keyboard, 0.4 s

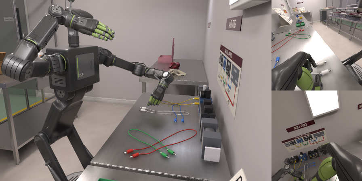R -154 39 1091, 55 56 62, 78 -10 -61, 96, tips 15 -12 123, 21 106 124, 4 106 125, -13 107 122, -28 104 102. L 82 487 1348, -47 88 10, 24 1 97, 13, tips 17 -27 106, 17 -67 108, 6 -43 74, -10 -40 66, -21 -40 59. Base. Camera 520, 0 28 96, 100 0 0

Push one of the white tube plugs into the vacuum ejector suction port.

R> w1 L> a19 f31 w8 q1 x1
